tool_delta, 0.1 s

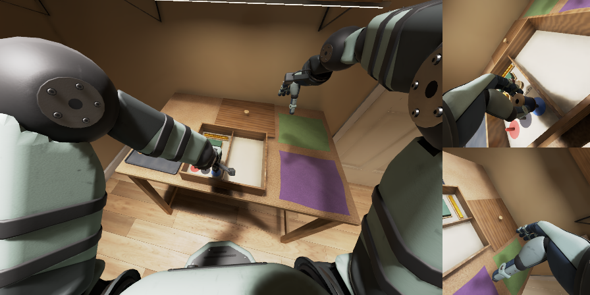R 210 277 413, 0 100 0, -6 0 100, 81, tips 13 -10 103, 18 89 104, 3 90 105, -11 90 102. L -20 505 323, -2 100 -1, -21 -1 -98, 23, tips 13 -20 104, 20 -55 105, 5 -58 105, -8 -36 47. Base. Head -3 51. Camera 576, 0 78 63, 100 0 0

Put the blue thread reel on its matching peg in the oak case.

R500500500500500500500 L501500506500500500485t500488497i499505499m501507498r500500500 B500500500
